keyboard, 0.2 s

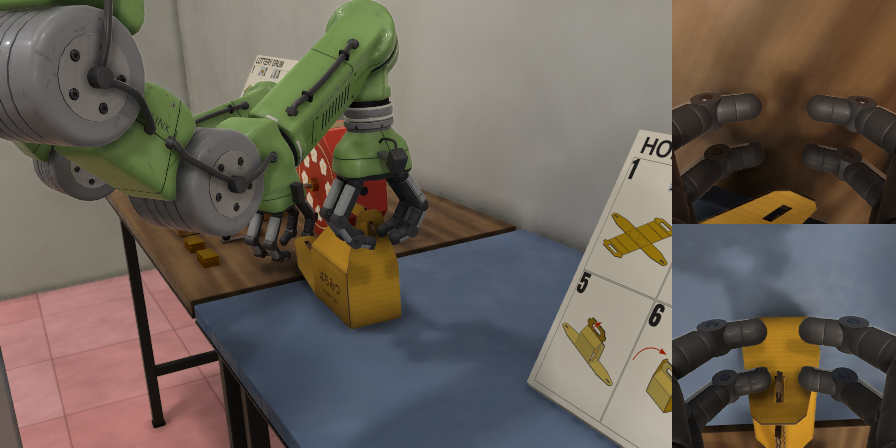R 28 317 931, 0 100 0, -93 0 -37, 18, tips 18 -17 130, 18 17 130, -18 17 130, -18 -17 131. L -118 427 1240, 1 99 15, 56 -13 82, 26, tips 18 21 131, 18 -21 130, -18 -21 130, -18 20 130. Base. Camera 439, -2 29 96, 100 8 0

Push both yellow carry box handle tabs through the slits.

L> d9 s6 k1 e5 j1 x6 thumb 0 -1 0 index 0 1 0 middle 0 1 0 ring 0 -1 0
